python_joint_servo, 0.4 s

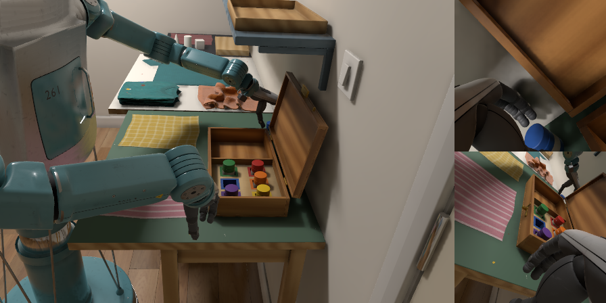R joints 75 47 -82 90 102 -53 -48, 503 -171 80, 0 0 -100, 17 98 0, 39, tips 15 20 124, 21 74 125, 4 75 125. L joints 50 50 -50 79 25 -51 54, 627 420 53, 16 6 -98, -93 -32 -18, 45, tips 15 -17 124, 21 -77 125, 4 -77 125. Torso joints 290. Base. Camera 618 -725 583, -11 86 -50, 99 15 5
right.servo_j([1.316, 0.825, -1.434, 1.568, 1.779, -0.930, -0.844])
right.gripper.move(0.039)
right.move_thumb(0.015, 0.020, 0.124)
right.move_index(0.021, 0.074, 0.125)
right.move_middle(0.004, 0.075, 0.125)
left.servo_j([0.874, 0.876, -0.869, 1.385, 0.444, -0.895, 0.938])
left.gripper.move(0.045)
left.move_thumb(0.015, -0.017, 0.124)
left.move_index(0.021, -0.077, 0.125)
left.move_middle(0.004, -0.077, 0.125)
torso.move(0.290)
base.move(0.000, 0.000, 0.000)

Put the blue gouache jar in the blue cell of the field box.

right.servo_j([1.316, 0.824, -1.434, 1.567, 1.780, -0.930, -0.844])
right.move_index(0.021, 0.073, 0.125)
right.move_middle(0.004, 0.074, 0.125)
left.servo_j([0.858, 0.858, -0.871, 1.358, 0.421, -0.869, 0.948])
left.gripper.move(0.014)
left.move_thumb(0.016, -0.029, 0.122)
left.move_index(0.021, -0.068, 0.124)
left.move_middle(0.004, -0.068, 0.125)
